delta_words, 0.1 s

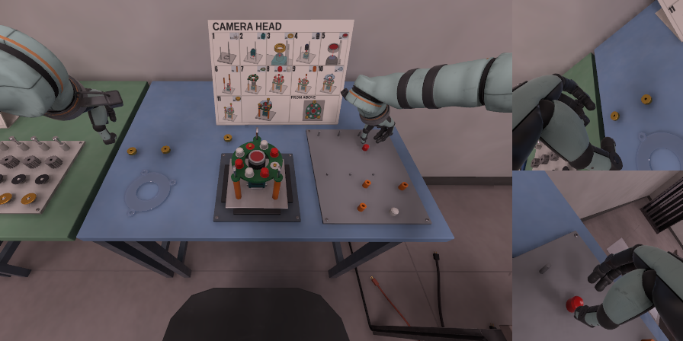R 342 468 443, 0 100 -1, 98 0 18, 30, tips 13 18 105, 20 61 105, 6 60 105. L -284 306 315, 1 100 0, 35 0 -94, 25, tips 13 -13 91, 13 -66 91, 5 -36 63. Base. Head 0 48. Camera 509, 0 82 58, 100 0 0

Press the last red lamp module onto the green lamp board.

R left 1 down 11 tipaway 0 close 1t500500500i500500500m500500500 L right 0 open 1t500500500i500500500m500500500 B500500500 E500500
